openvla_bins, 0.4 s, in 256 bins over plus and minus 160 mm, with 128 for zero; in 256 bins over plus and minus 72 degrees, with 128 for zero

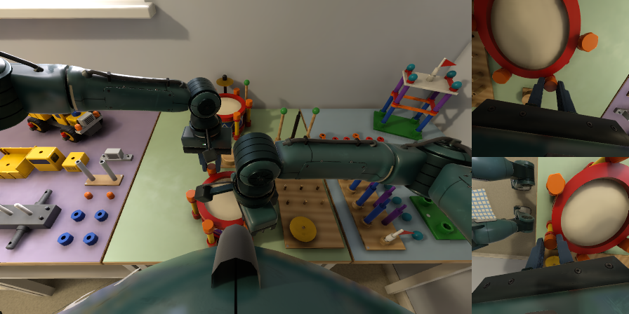R 30 143 455, 1 67 74, -33 -70 63, 24. L -65 25 560, 0 67 74, -100 -4 3, 24. Base. Head 0 48. Camera 546, 0 -67 -74

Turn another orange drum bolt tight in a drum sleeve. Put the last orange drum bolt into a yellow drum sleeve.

129 128 128 128 189 196 37 128 128 128 128 189 196 34 128 128 128 128 128
